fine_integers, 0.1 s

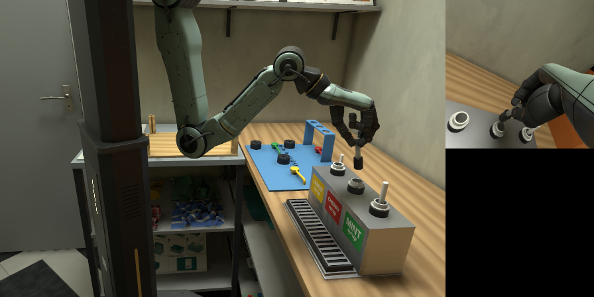R 390 -380 273, 22 -20 -95, 69 -66 30, 0, tips 20 46 148, 31 67 150, 8 65 149, -13 52 68. Base. Camera -309 -800 533, 53 77 -37, 83 -56 3
38979,-37987,27336,26316,11160,1770,25,1992,4626,14794,3063,6668,14994,826,6454,14941,-1337,5213,6780,0,0,0

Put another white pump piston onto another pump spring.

37795,-38715,26640,26295,11062,1700,0,2088,5351,14607,2920,6048,14780,820,6186,14829,-1335,5152,6779,17,4,-1
